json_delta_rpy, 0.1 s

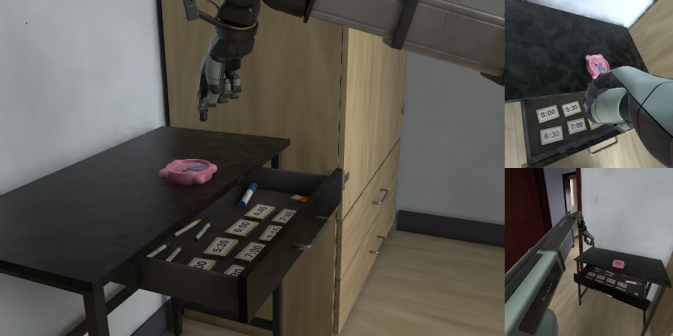R 380 576 312, -18 -1 -98, 98 4 -18, 0, tips 33 78 95, 29 110 121, 6 40 64, -10 38 58. Camera -449 830 521, 89 -33 -33, -35 -94 -2

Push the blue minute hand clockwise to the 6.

{"arm": {"position": {"x": 21.8, "y": -5.4, "z": -9.5}, "rotation": {"roll": 0.0, "pitch": 0.7, "yaw": 0.4}}}
